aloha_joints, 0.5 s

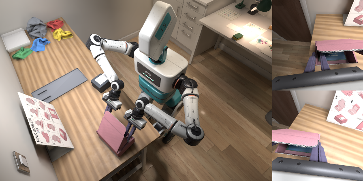R joints 125 16 -119 114 -101 61 98, 500 -36 144, 55 4 -83, 5 -100 -1, 2. L joints 96 43 -89 127 -116 90 89, 482 155 144, 54 4 -84, 10 -99 2, 18. Torso joints 298. Base. Camera 688 494 1157, -39 -44 -81, -73 69 -3
[1.680, 0.759, -1.547, 2.210, -2.024, 1.572, 1.553, 0.14, 2.184, 0.288, -2.077, 1.988, -1.770, 1.070, 1.712, 0.02, 0.298, 0.000, 0.000, 0.000]

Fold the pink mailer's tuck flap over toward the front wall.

[1.590, 1.055, -1.329, 2.121, -1.563, 1.352, 1.388, 0.23, 2.178, 0.290, -2.077, 1.979, -1.753, 1.068, 1.697, 0.00, 0.297, 0.000, 0.000, 0.000]
